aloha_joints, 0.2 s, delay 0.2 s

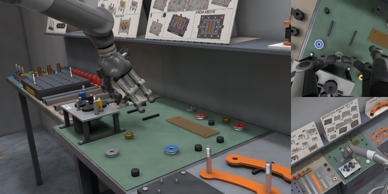R joints 2 17 -1 98 -14 57 73, 663 -25 83, 29 0 -96, -2 -100 -1, 12, tips 0 -20 159, 30 97 176, 0 15 160, -30 98 175. Torso joints 593. Base. Camera -133 -750 388, 76 60 -27, 60 -80 -9
[0.039, 0.293, -0.010, 1.705, -0.243, 0.992, 1.271, 0.08, 0.000, -0.020, 0.159, 0.030, 0.097, 0.176, 0.000, 0.015, 0.160, -0.030, 0.098, 0.175, 0.593, 0.000, 0.000, 0.000]

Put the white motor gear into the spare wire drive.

[-0.064, 0.103, -0.054, 1.773, -0.398, 1.164, 1.571, 0.00, 0.000, -0.011, 0.153, 0.030, 0.095, 0.176, 0.000, 0.001, 0.153, -0.030, 0.097, 0.176, 0.593, 0.000, 0.000, 0.000]
